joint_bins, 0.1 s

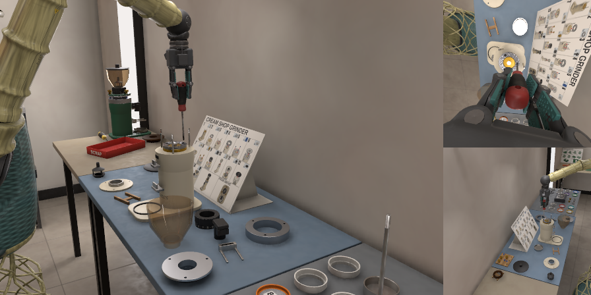R joints 157 18 34 98 -30 -75 136, 676 -100 409, 0 -3 -100, 99 -15 0, 30. Torso joints 508. Base. Camera 151 -1365 594, 46 85 -27, 88 -48 -1

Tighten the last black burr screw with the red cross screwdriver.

122 136 139 129 117 124 93 0 128 128 128 128
